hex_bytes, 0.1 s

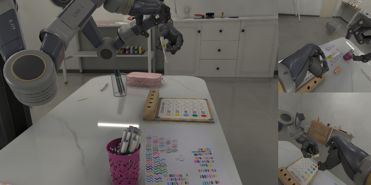R 58 55 807, 38 81 46, 87 -48 13, 41, tips 16 6 121, 16 81 114, 6 43 75, -10 40 66, -22 40 59. L 86 143 856, -49 62 -62, -85 -17 50, 2, tips 17 -34 106, 19 -56 108, 6 -45 64, -10 -43 57, -22 -42 51. Base. Camera 404, -1 33 95, 100 3 0

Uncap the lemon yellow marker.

82D7F080579772A799B768008008008047CD8048008008008008008008008008007FD7FB7FB800800800FFF800800800800800800800800800800800800800800800800800800
